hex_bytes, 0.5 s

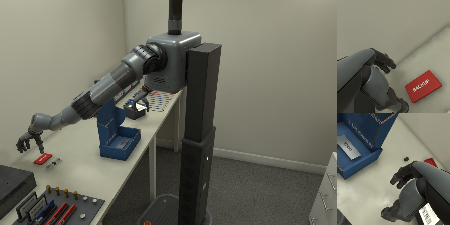R -157 732 1488, 21 98 -4, -98 21 0, 57, tips 17 10 124, 27 83 125, 6 83 125, -16 83 121. L -678 774 1101, 0 100 0, 95 0 -30, 78, tips 17 1 123, 28 -94 125, 6 -94 124, -17 -94 121. Base. Camera 865, 1 45 90, 100 -2 0

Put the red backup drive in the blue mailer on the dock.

80080080080080080067A800800800800800800800800800800800800964838A0B800800800314800800800800800800800800800800800800800800800
